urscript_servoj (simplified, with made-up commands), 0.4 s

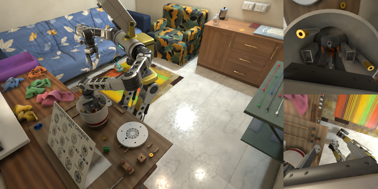R joints 97 41 -75 129 -73 102 -44, 300 -120 288, 0 0 -100, -71 -70 0, 102. L joints 98 48 -109 100 -86 76 -39, 455 223 147, 0 -1 -100, 100 0 0, 21. Torso joints 404. Base. Camera 546 1040 927, -37 -65 -67, -86 52 -3
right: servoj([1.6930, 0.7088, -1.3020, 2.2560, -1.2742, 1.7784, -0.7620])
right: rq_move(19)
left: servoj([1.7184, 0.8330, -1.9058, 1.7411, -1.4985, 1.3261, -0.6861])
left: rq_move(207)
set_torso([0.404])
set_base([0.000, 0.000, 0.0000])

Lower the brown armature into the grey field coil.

right: servoj([1.6942, 0.7086, -1.3011, 2.2550, -1.2731, 1.7792, -0.7621])
left: servoj([1.7178, 0.8330, -1.9046, 1.7405, -1.4981, 1.3272, -0.6868])
left: rq_move(172)
set_base([0.000, 0.000, -0.0002])
